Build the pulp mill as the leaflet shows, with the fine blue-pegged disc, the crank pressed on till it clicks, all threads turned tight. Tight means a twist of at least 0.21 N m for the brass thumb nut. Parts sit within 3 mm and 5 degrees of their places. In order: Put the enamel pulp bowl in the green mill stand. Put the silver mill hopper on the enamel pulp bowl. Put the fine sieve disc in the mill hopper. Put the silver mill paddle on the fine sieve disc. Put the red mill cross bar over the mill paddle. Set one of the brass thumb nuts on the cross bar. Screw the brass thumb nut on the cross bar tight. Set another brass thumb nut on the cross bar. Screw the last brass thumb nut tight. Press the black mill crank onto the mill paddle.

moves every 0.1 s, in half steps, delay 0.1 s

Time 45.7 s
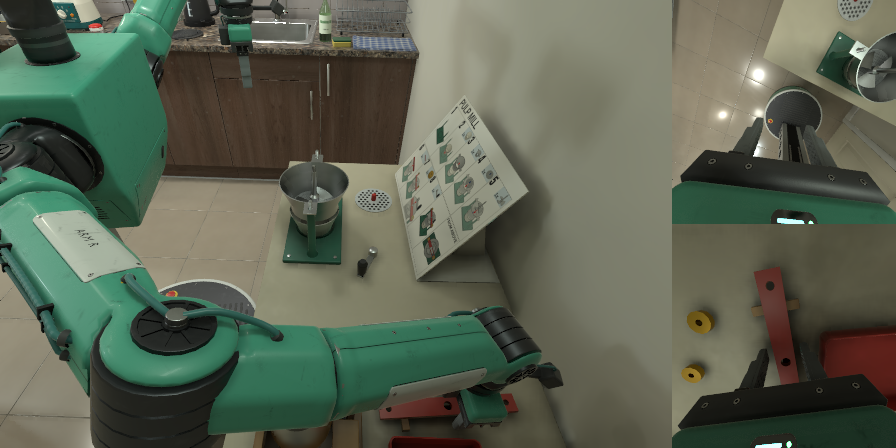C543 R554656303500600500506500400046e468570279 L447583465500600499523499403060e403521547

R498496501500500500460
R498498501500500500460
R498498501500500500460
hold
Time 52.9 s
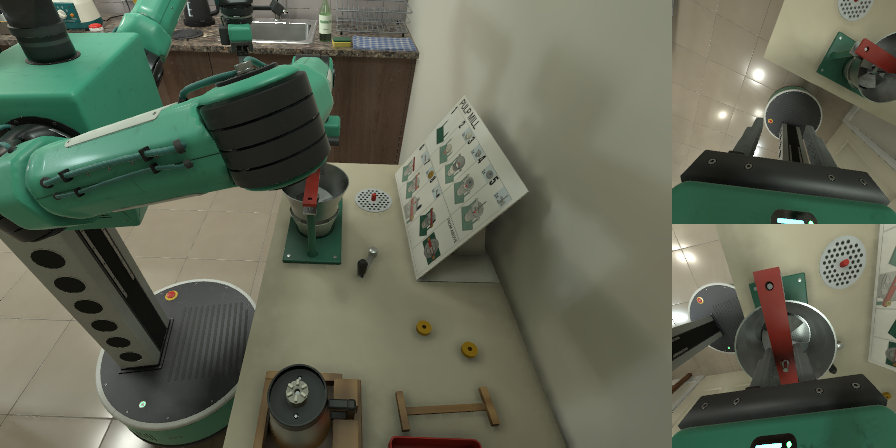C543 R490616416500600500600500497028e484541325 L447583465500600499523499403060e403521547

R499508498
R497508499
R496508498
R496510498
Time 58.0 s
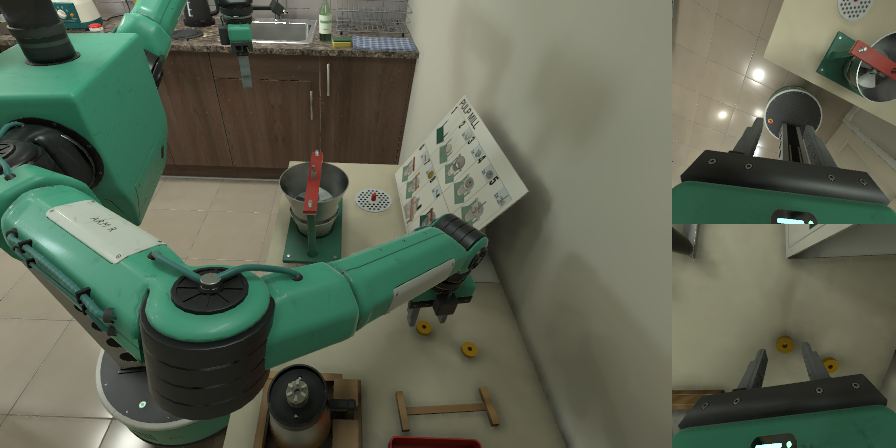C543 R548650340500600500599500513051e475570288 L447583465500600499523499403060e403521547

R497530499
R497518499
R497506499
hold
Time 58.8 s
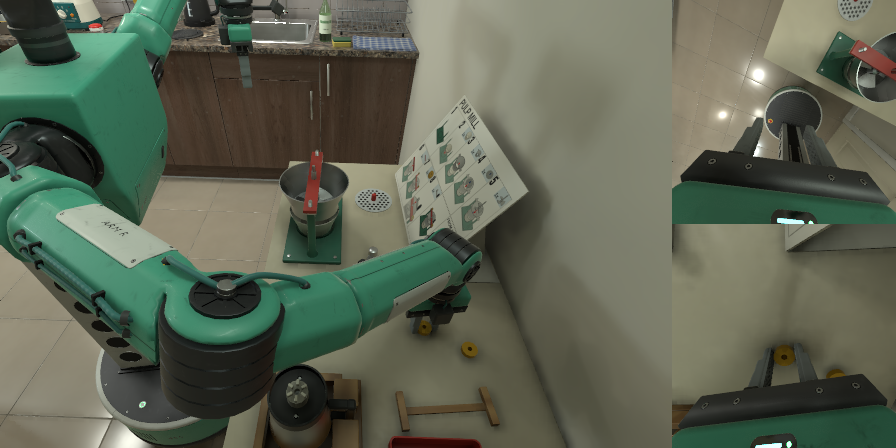C543 R548657341500600500599500513029e476573289 L447583465500600499523499403060e403521547

hold
hold
R497486499
R496472500500496500500
R483454514500486500500
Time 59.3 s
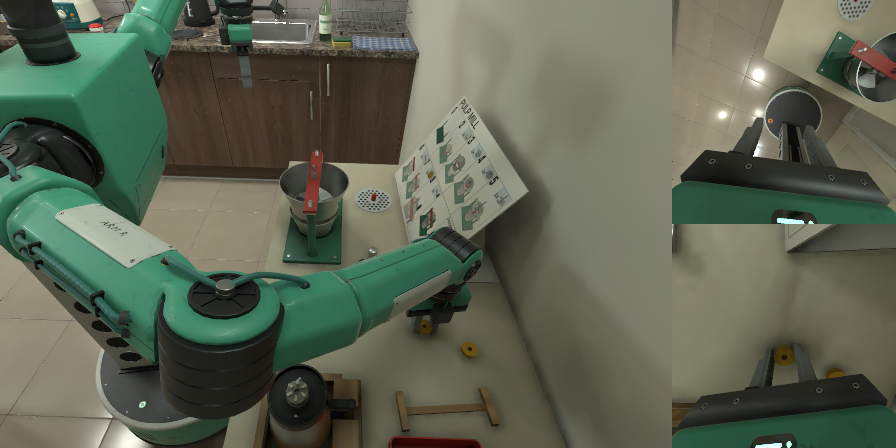C543 R548655340500600500599500513029e476573288 L447583465500600499523499403060e403521547

R463440528500474500500
R448434541500460500500e488464489
R437436550500450500500e491466494
R434438552500442500500e492472495
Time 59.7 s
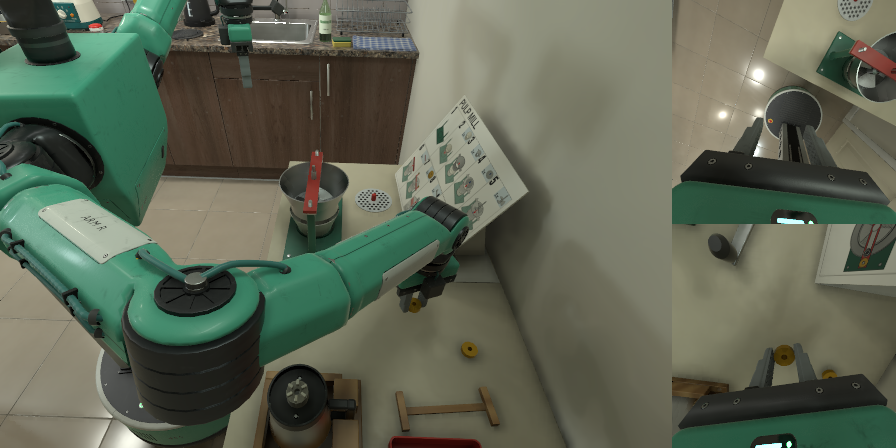C543 R540643347501600500593499536029e473567286 L447583465500600499523499403060e403521547

R435440551501438502500e493474497
R437442550501436502500
R437444550501434502500
R437444550499432503500
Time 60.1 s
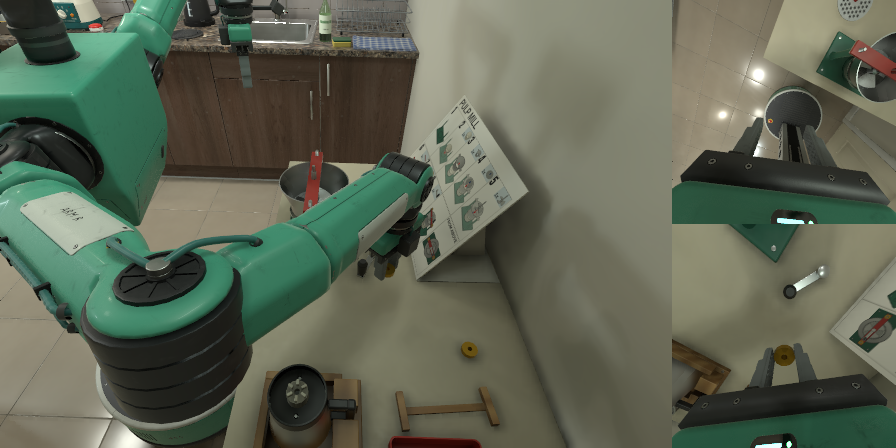C543 R526631358501600500567499574029e471560284 L447583465500600499523499403060e403521547

R439444549498432501500
R439444549500432500500e502476511
R439446549501432502500e504476514
R435446551501434502500e507472522
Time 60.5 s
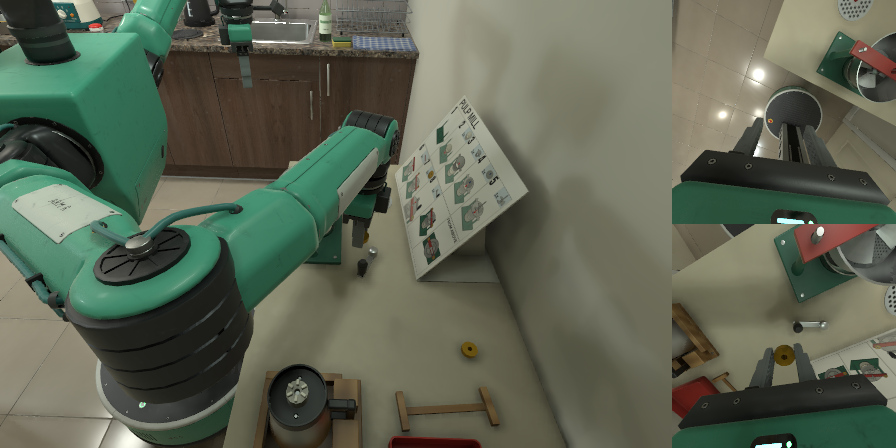C543 R513619369501600500521500598029e471556285 L447583465500600499523499403060e403521547

R434446552500436500500
R430450554500440500500
R428456555500446500500
R434476552500454500500
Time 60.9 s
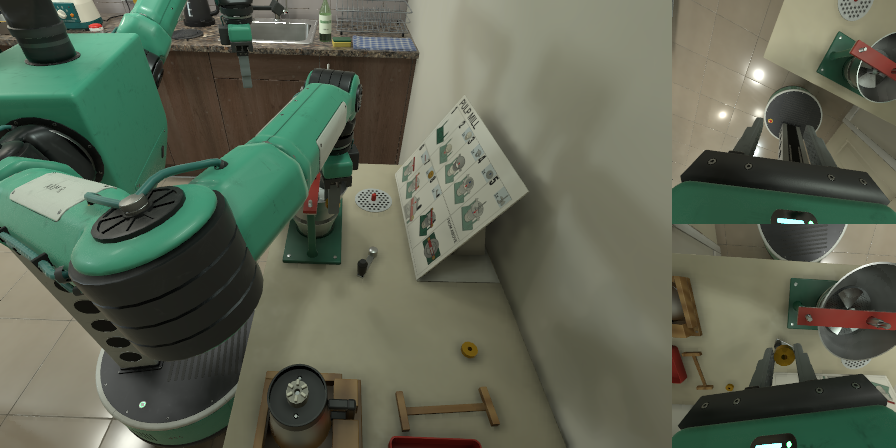C543 R499608380501600500475500597029e472550290 L447583465500600499523499403060e403521547

R444498543501466502500
R466514524501478502500
R485520510500488500500
R496512500
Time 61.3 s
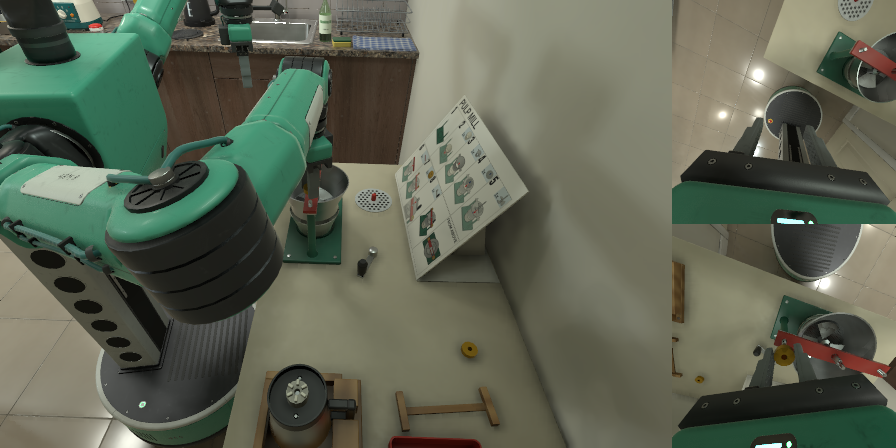C543 R489608388501600500453500588029e475549296 L447583465500600499523499403060e403521547

R497502499
hold
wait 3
R499500498
R500500496
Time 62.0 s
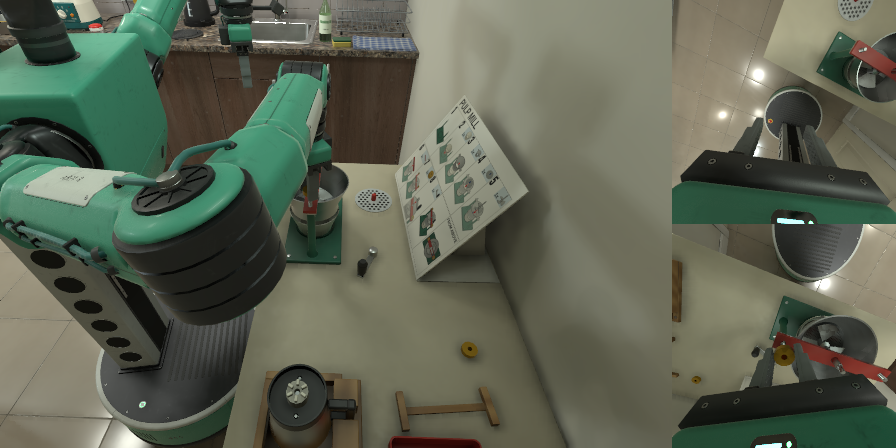C543 R489610388501600500452500588029e476550296 L447583465500600499523499403060e403521547

Re498496501
hold
hold
hold
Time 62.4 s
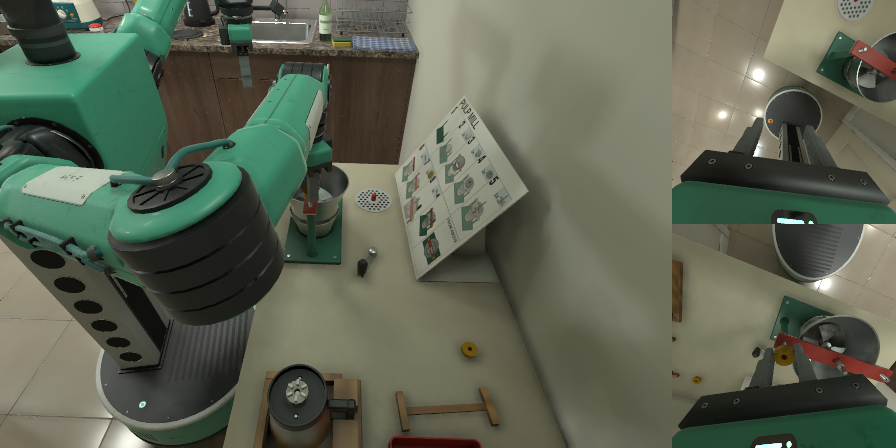C543 R489610388501600500453500588029e475549296 L447583465500600499523499403060e403522547

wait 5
R497500499
R497504499
R498506497
R498506497
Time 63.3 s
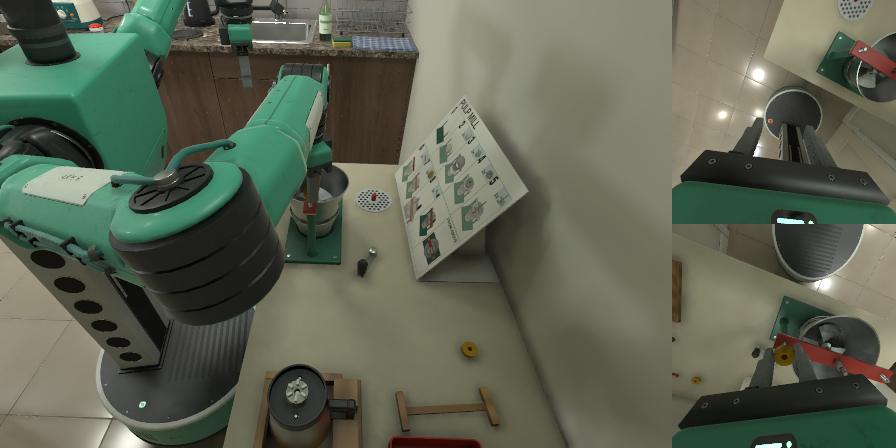C543 R489611388501600500453500588029e476549296 L447583465500600499523499403060e403522547

R497506499
R497508499
R497508499
R499508498
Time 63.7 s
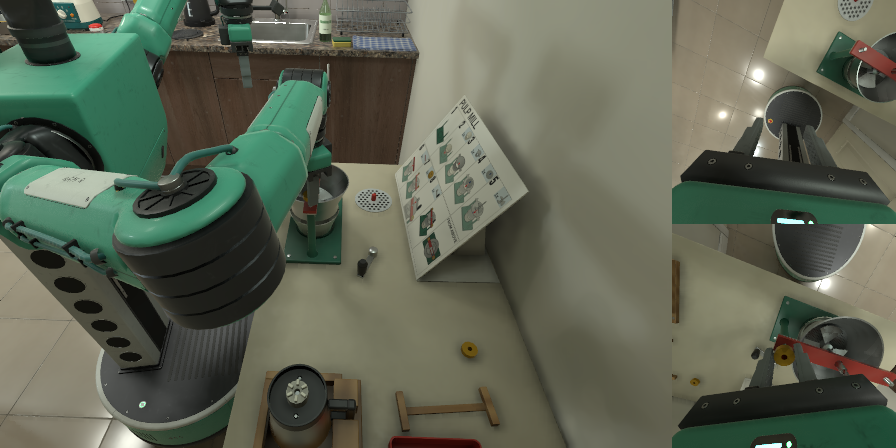C543 R489613388501600500453500588029e476550296 L447583465500600499523499403060e403522547

R499508498
R497508499
R497508499
R497508499
